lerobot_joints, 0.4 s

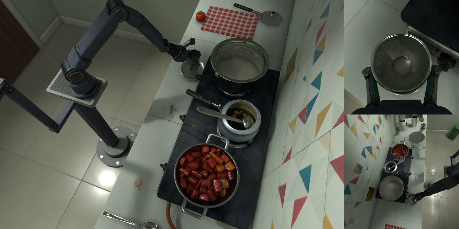R joints -49 49 -5 104 16 -17 -4, 542 389 90, 58 40 -71, 57 -82 0, 64. Camera 767 -422 1093, -20 41 -89, 94 35 -6
{"j1.pos": -49.0, "j2.pos": 48.8, "j3.pos": -5.5, "j4.pos": 104.0, "j5.pos": 15.6, "j6.pos": -17.4, "j7.pos": -4.5, "grip.pos": 67}

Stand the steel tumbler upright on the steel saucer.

{"j1.pos": -48.7, "j2.pos": 50.5, "j3.pos": -5.1, "j4.pos": 103.4, "j5.pos": 15.4, "j6.pos": -18.6, "j7.pos": -4.3, "grip.pos": 57}
